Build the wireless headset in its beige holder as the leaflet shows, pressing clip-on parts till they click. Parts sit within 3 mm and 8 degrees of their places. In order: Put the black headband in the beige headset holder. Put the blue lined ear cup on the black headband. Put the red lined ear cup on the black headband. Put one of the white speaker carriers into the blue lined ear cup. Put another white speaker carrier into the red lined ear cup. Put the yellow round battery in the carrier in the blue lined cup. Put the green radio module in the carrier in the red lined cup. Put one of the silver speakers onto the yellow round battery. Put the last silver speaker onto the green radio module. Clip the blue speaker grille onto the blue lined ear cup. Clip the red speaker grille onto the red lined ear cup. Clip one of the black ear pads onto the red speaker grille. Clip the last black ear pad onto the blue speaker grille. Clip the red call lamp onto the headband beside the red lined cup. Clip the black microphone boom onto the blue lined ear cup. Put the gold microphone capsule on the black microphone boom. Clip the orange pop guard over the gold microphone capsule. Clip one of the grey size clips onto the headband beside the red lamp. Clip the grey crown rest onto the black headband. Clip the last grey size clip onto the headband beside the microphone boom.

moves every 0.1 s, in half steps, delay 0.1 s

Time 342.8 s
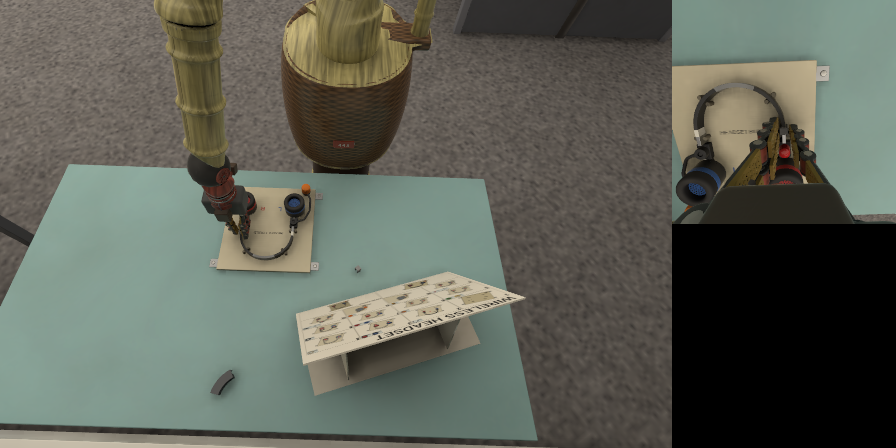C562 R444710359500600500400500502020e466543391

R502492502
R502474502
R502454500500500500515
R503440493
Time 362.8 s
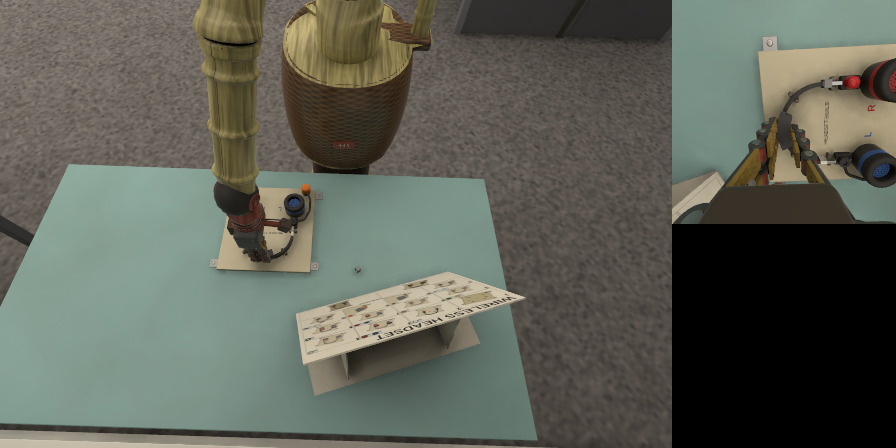C562 R461707341500600500504500600018e479543383

R503498504
R501498506
hold
hold
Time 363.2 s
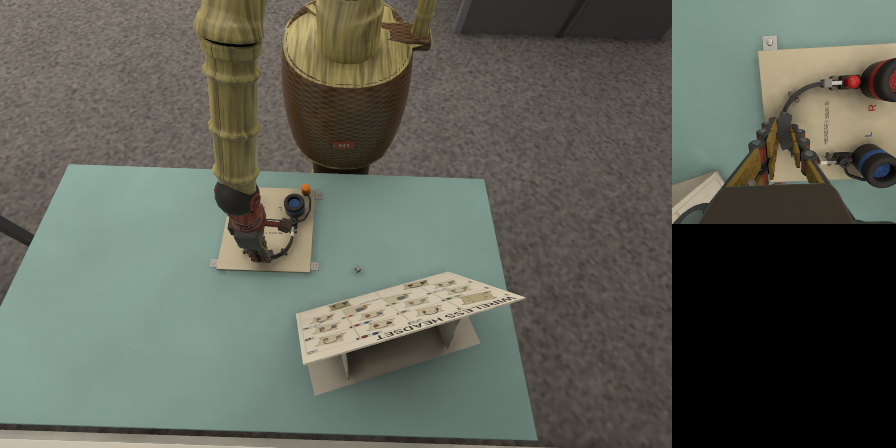C562 R461708341500600500503500600018e479543383

R502500502
hold
R502500502
hold
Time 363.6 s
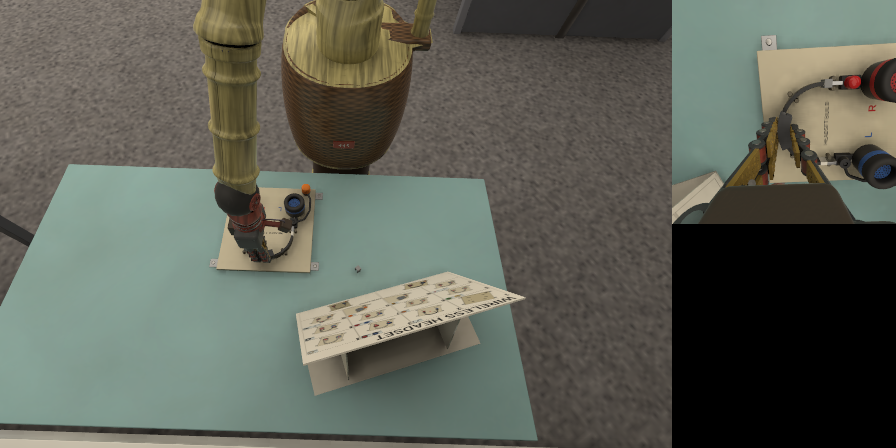C562 R461708341500600500503500600018e479543383

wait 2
R502502502
R502508502
R502512502
R500510502
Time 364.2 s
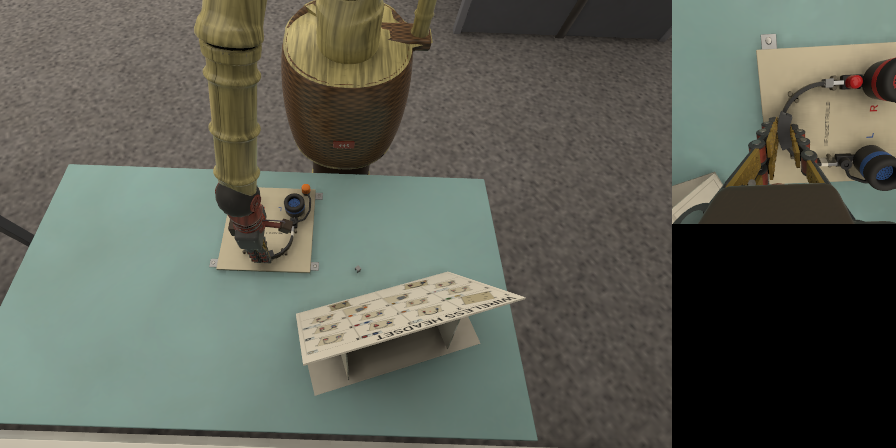C562 R461709341500600500503500600018e479544382

R500508502
R500508502
R502512502
R500516502500500500500
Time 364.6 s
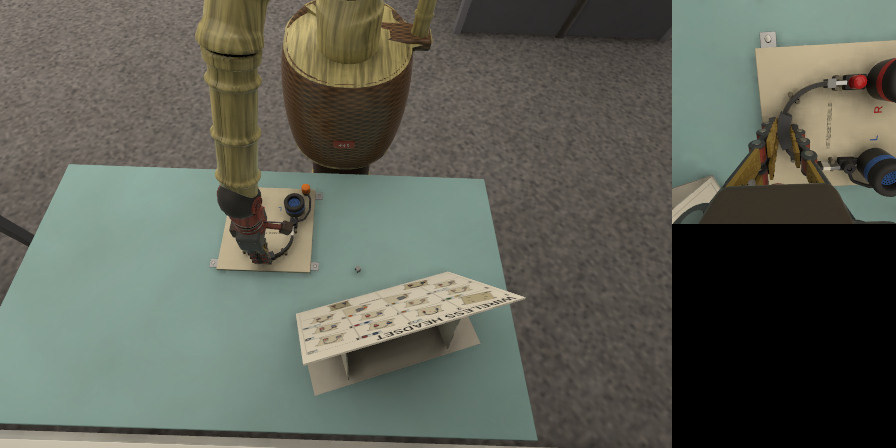C562 R461711341500600500503500600018e479546382

hold
hold
R502506502
R502496502
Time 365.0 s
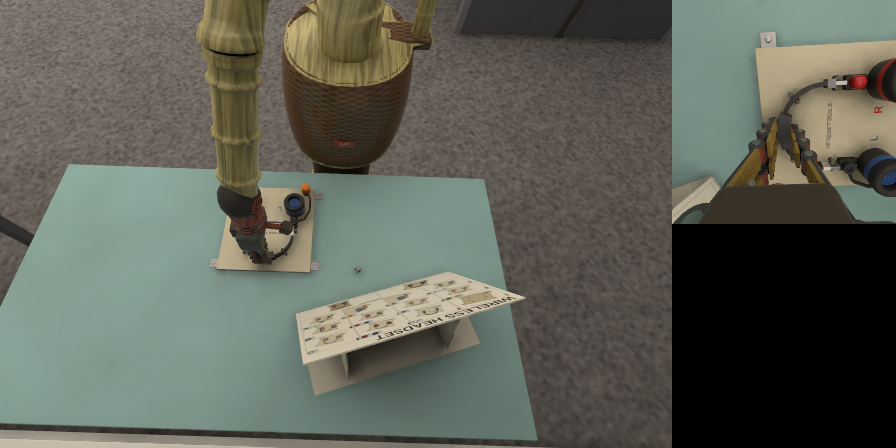C562 R461711341500600500503500600018e479546381

R500494502
R500492502
hold
hold
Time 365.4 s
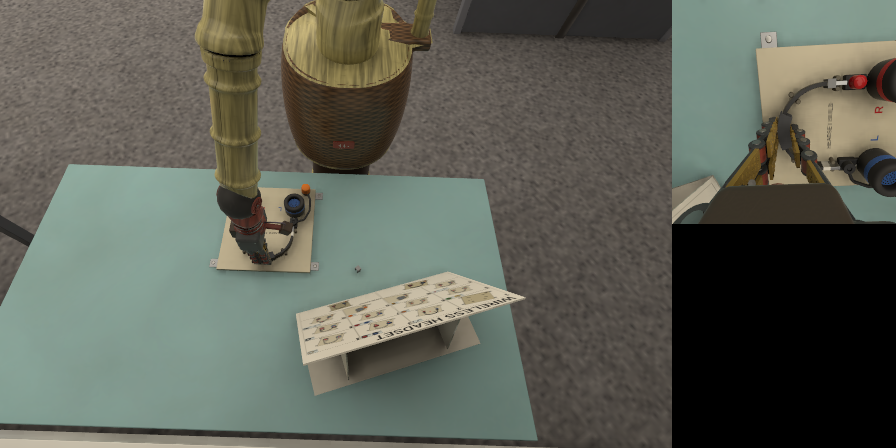C562 R461711341500600500504500600018e479546382

hold
hold
R502500502
R502502502502500500510
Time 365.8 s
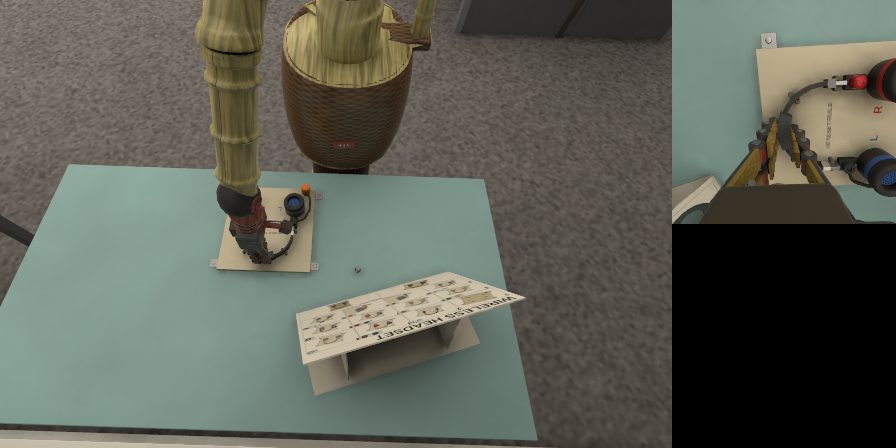C562 R461710341500600499504501600018e479545382

hold
hold
hold
hold
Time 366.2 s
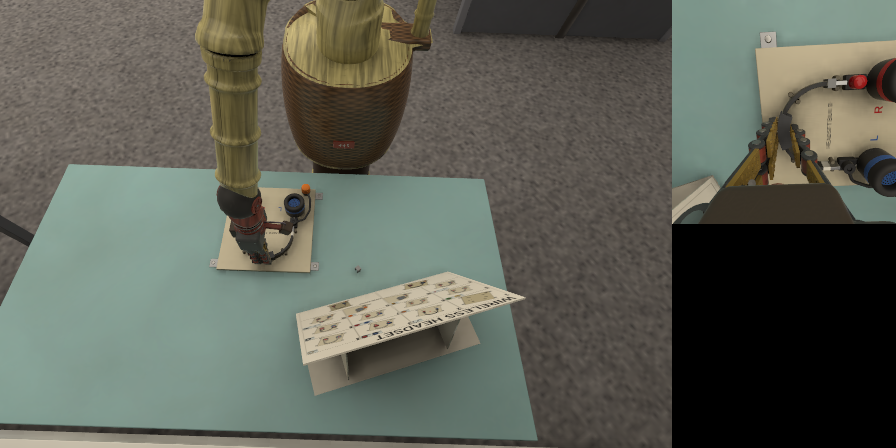C562 R461711341500600500504500600020e479546382

hold
R500492502
R500474502
R502454502
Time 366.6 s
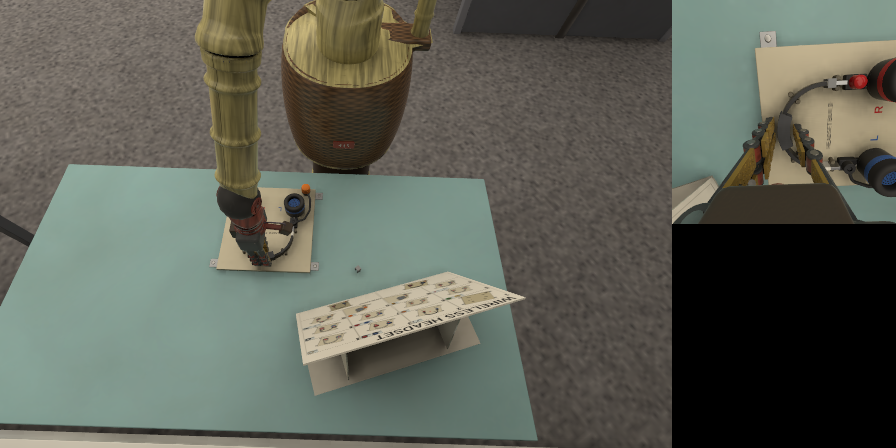C562 R461711341500600500504500600028e479546382

R511436502498494500500
R525434504500484500497
R553442500500466500497e542462517
R585460499502450500497e556472506
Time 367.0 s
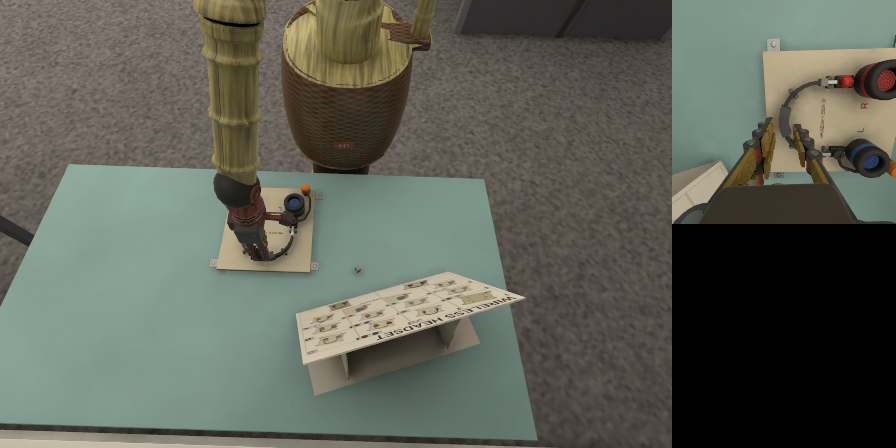C562 R463700341500600499499501600028e482537386

R608480498502434500497e566484494
R613488495502424500500e567490488
R611498498502420500500e565498486
R609498496500418498500e563500488
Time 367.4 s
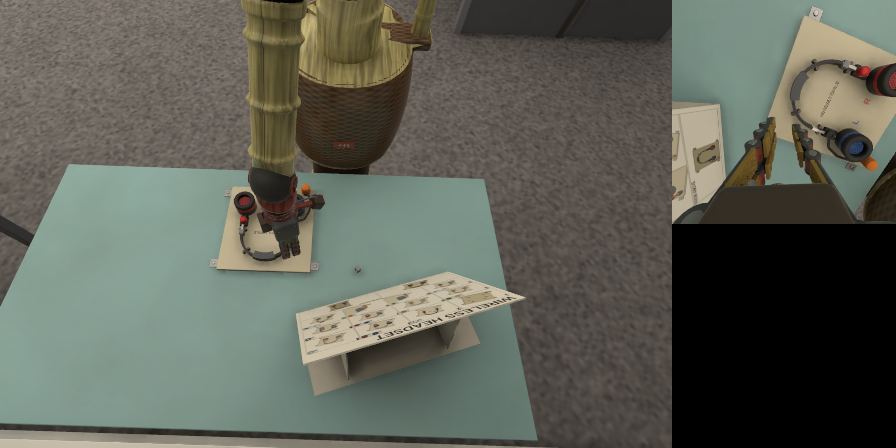C562 R482695341500600500457500590025e494532387

R608498498500418498500e563504488
R608498498500418498500e563506488
R611502498502420498500e567508488
R613508495502424498500e567512486
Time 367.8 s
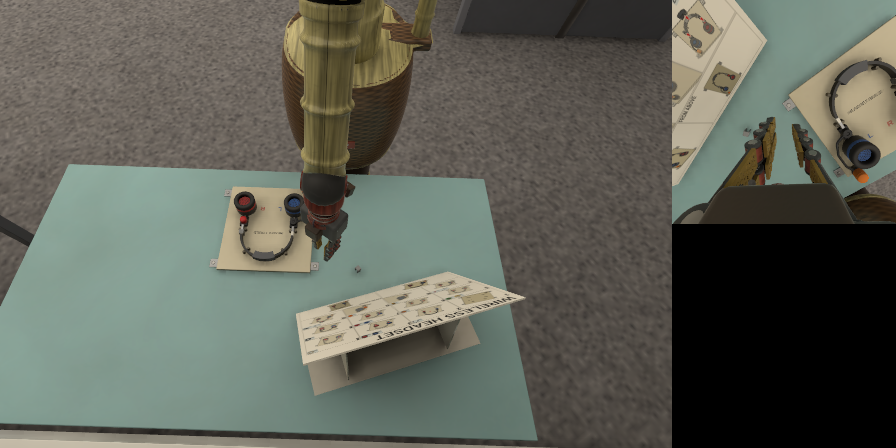C562 R504695340499600500415499552025e508531386

R599522496500436498500e559524479
R577536496500450498500
R543552500500470498500
R516556501500486498500
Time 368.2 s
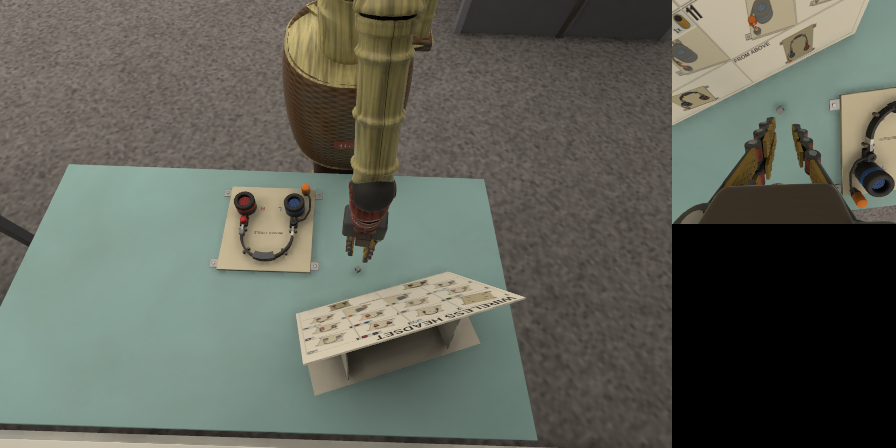C562 R524699339499600501400499509025e521534383

R500538502
hold
hold
hold
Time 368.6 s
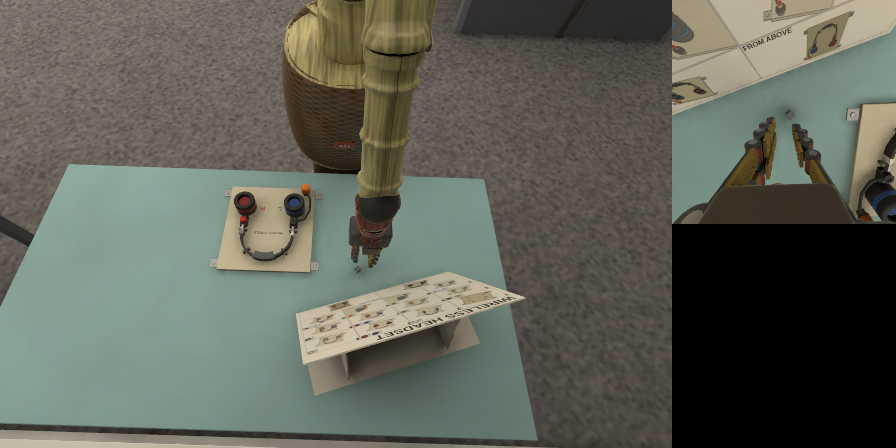C562 R526708339499600501400499502025e522541379

hold
hold
R498498498
R496498499
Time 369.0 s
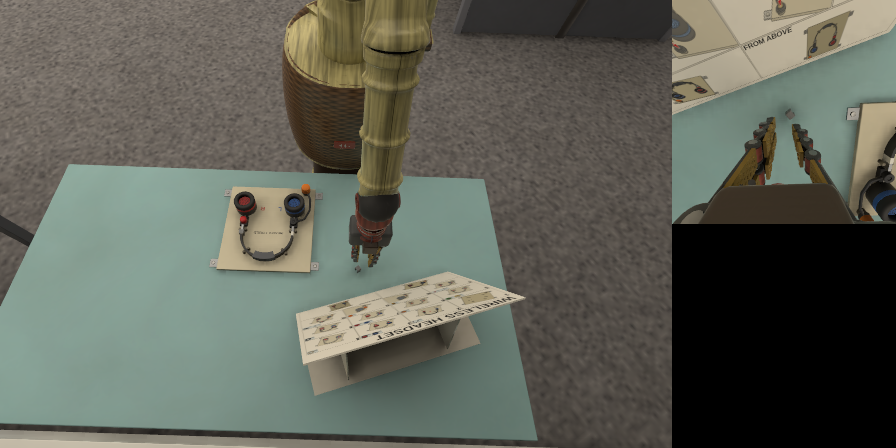C562 R526707339500600501400500502025e522541379

hold
hold
hold
R498498502500544500500
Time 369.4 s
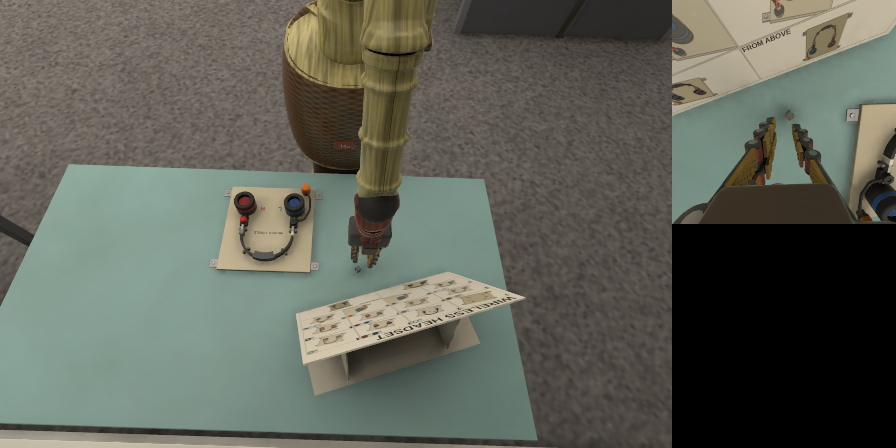C562 R526707339500600501400500502025e522541379

R498498502500590500500
R498496502500614500500
R496496501500610500500
R490502488500582500500
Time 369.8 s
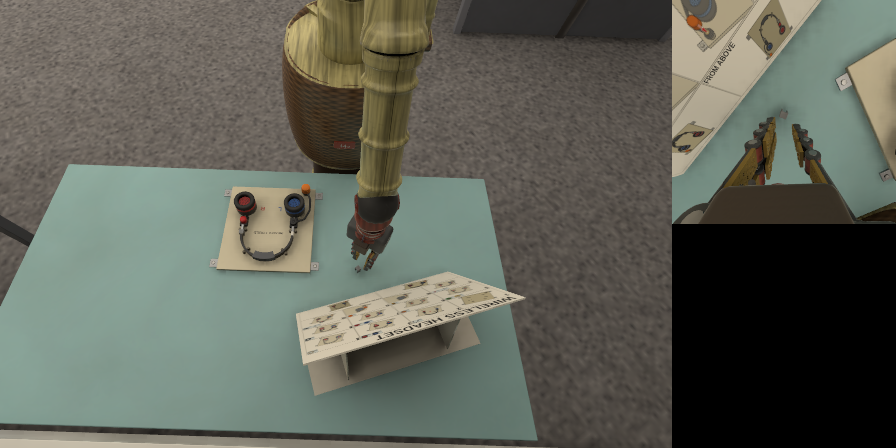C562 R526707339500600501419499559025e522541379

R482510477500546498500
R482518477500520498500
R487522486
R495514497
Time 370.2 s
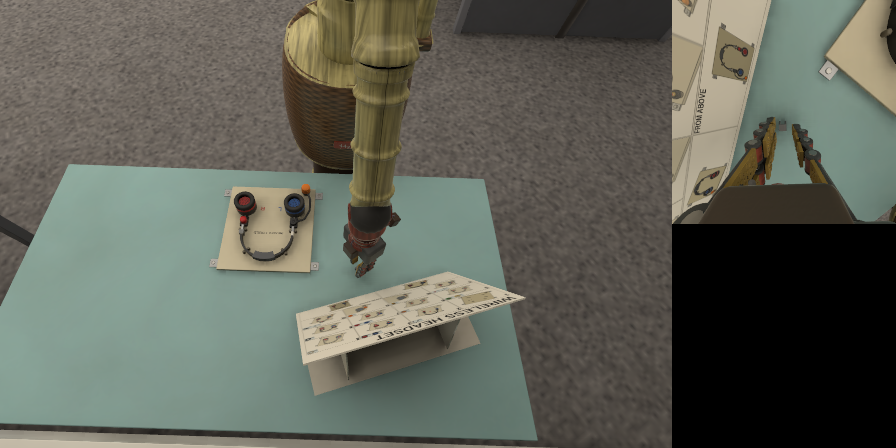C562 R523711335501600501441499581025e520544376

R498502500
R498496502
R498496502498498500474
hold
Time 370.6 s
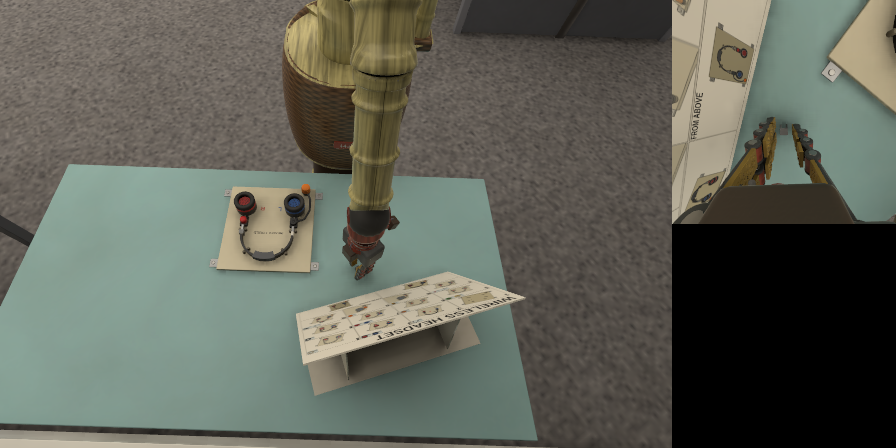C562 R523712334500600501441499581025e520546375

hold
hold
hold
hold
